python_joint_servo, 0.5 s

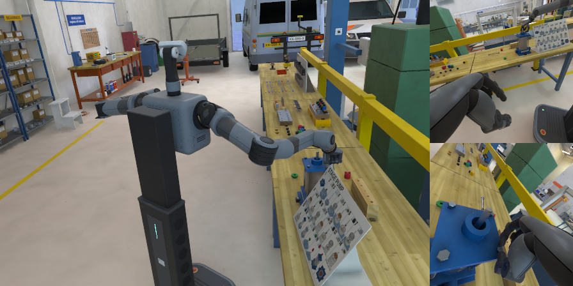R joints -34 72 21 106 70 -42 6, 444 -587 221, 6 -1 -100, 99 -8 6, 2, tips 16 32 107, 25 57 108, 6 44 72, -13 40 64. L joints -39 76 34 118 124 -77 -37, 335 381 283, -33 -27 -91, -65 76 0, 15, tips 17 -24 124, 25 -69 125, 6 -44 75, -13 -40 67. Torso joints 803. Base. Camera -907 -1045 933, 70 60 -38, 63 -77 -7
right.servo_j([-0.600, 1.251, 0.369, 1.851, 1.228, -0.725, 0.096])
right.gripper.move(0.002)
right.move_thumb(0.016, 0.032, 0.107)
right.move_index(0.025, 0.057, 0.108)
right.move_middle(0.006, 0.044, 0.072)
right.move_ring(-0.013, 0.040, 0.064)
left.servo_j([-0.675, 1.329, 0.597, 2.058, 2.158, -1.349, -0.637])
left.gripper.move(0.015)
left.move_thumb(0.017, -0.024, 0.124)
left.move_index(0.025, -0.069, 0.125)
left.move_middle(0.006, -0.044, 0.075)
left.move_ring(-0.013, -0.040, 0.067)
torso.move(0.803)
base.move(0.000, 0.000, 0.000)

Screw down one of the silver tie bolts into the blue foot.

right.servo_j([-0.423, 1.056, 0.199, 1.979, 0.407, -1.206, 1.183])
right.gripper.move(0.003)
right.move_thumb(0.017, 0.030, 0.107)
right.move_index(0.025, 0.058, 0.108)
left.servo_j([-0.678, 1.327, 0.602, 2.060, 2.158, -1.351, -0.637])
left.gripper.move(0.016)
left.move_middle(0.006, -0.043, 0.075)
